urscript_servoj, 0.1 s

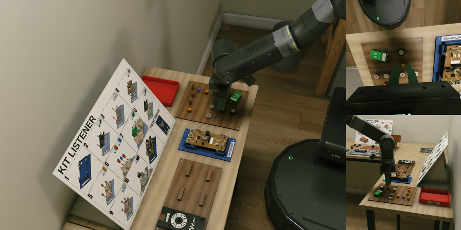R joints 66 36 85 0 58 18, 203 -479 43, 0 0 -100, 99 10 0, 19. Torso joints 369. Camera 978 -239 995, -55 -31 -78, -41 91 -8
servoj([1.1491, 0.6342, 1.4892, 0.0017, 1.0178, 0.3158])
rq_move(211)
set_torso([0.369])

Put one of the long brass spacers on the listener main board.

servoj([1.1477, 0.6539, 1.4991, 0.0019, 0.9890, 0.3171])
